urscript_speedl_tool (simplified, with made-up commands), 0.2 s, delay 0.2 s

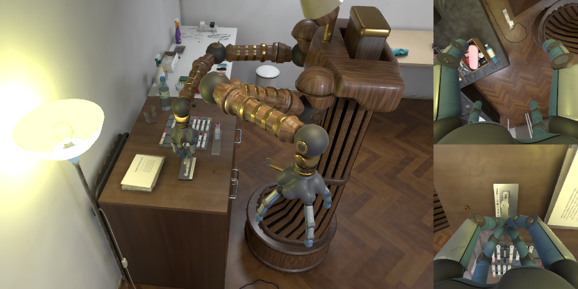R -153 1112 1170, 2 100 -2, -64 3 77, 13, tips 0 -17 177, 16 1 177, 2 16 177, -15 -2 177. L 234 807 600, 1 100 0, -21 0 98, 195, tips 0 110 179, 110 0 179, 0 -110 179, -110 0 179. Base. Camera 2062, 0 67 74, 100 0 0

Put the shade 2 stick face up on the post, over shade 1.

right: speedl(in_tool([0.003, -0.001, 0.026, 0.00, 0.00, 0.00]), a=5)
right: rq_move(255)
right: set_thumb([0.000, 0.000, 0.000])
right: set_index([0.000, 0.000, 0.000])
right: set_middle([0.000, 0.000, 0.000])
right: set_ring([0.000, 0.000, 0.000])
left: speedl(in_tool([0.001, -0.002, 0.001, 0.00, 0.00, 0.00]), a=5)
left: rq_move(0)
left: set_thumb([0.000, 0.000, 0.000])
left: set_index([0.000, 0.000, 0.000])
left: set_middle([0.000, 0.000, 0.000])
left: set_ring([0.000, 0.000, 0.000])
set_base([0.000, 0.000, 0.00])
